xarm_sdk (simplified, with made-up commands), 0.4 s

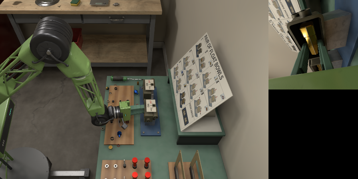R 939 -82 972, 100 -1 -3, -3 1 -100, 25. Base. Camera 740 -722 1866, 14 65 -75, 98 -20 1
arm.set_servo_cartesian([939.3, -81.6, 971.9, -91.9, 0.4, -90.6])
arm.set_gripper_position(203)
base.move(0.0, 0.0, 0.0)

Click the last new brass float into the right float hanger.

arm.set_servo_cartesian([942.6, -83.3, 972.6, -91.8, 0.4, -90.5])
arm.set_gripper_position(132)
base.move(0.2, 0.0, 0.0)
